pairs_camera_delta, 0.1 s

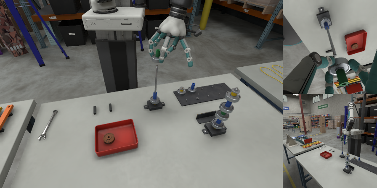R 94 -157 614, -22 82 53, -81 15 -57, 49, tips 0 3 140, 110 -36 130, 29 37 147, -29 37 147, -111 -36 129. Base. Camera 575, -1 -74 -67

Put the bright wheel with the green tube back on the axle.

position x=+0 y=+11 z=+10 rotation rx=+0.0 ry=-0.1 rz=+0.1 grip=-15 thumb thumb_x=+0 thumb_y=+0 thumb_z=+0 index index_x=+1 index_y=+0 index_z=-1 middle middle_x=-10 middle_y=-2 middle_z=-2 ring ring_x=+10 ring_y=-2 ring_z=-2 little little_x=-1 little_y=+0 little_z=+0
